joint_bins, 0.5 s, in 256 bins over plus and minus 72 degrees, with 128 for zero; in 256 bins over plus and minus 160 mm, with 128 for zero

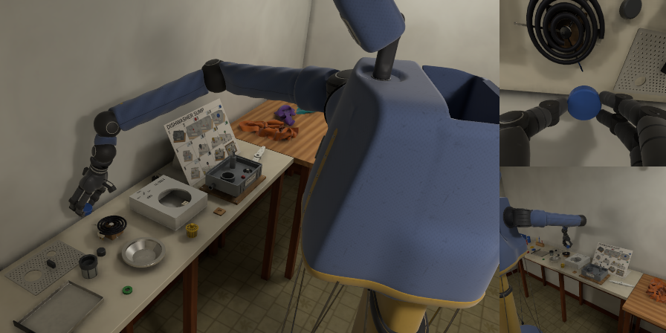R joints 78 40 -96 83 -59 -23 57, 942 -285 118, 37 -3 -93, 29 95 9, 42, tips 0 -32 176, 15 33 178, -15 32 178. Torso joints 926. Base. Camera 266 954 1108, 6 -86 -51, -99 -11 8

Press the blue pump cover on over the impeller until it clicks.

122 155 120 170 156 87 135 46 128 128 128 128 128 128 128 128 128 129 128 128 128
